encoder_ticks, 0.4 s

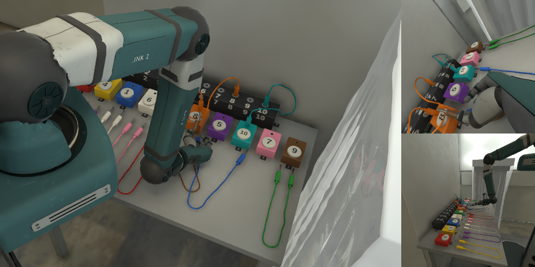R joints -15 100 97 -81 99, 509 155 780, 57 77 -28, 67 -63 -38, 12, tips 15 28 124, 15 66 125, 6 44 74. Torso joints 831. Base. Camera -12 -411 1653, 46 48 -75, 79 -60 9
1874,3186,3157,1131,3173,12,15,28,124,15,66,125,6,44,74,831,0,0,2048

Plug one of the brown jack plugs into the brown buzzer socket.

1842,3218,3068,1193,3238,12,15,28,124,15,66,125,6,44,74,831,0,0,2048
